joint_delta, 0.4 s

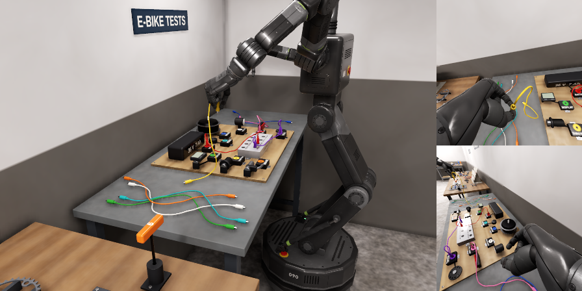R joints 68 49 -55 82 116 -82 -12, 459 -187 1115, -46 34 -82, 60 80 0, 10, tips 15 29 124, 15 65 126, 7 43 74, -10 40 66, -21 39 59. L joints 23 139 -77 97 15 37 125, 196 646 1147, 18 -31 -93, -86 -51 0, 1, tips 14 -35 124, 16 -56 125, 7 -45 62, -10 -43 56, -22 -42 50. Torso joints 387. Base. Camera -367 1609 1421, 47 -81 -35, -87 -50 -2

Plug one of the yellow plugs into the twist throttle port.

R499500500501500501500500t500501500i500500500m500500499r500500500l500500500 L453456626580501435521499t503483494i503518493m500500500r500501500l500500501 B500500500
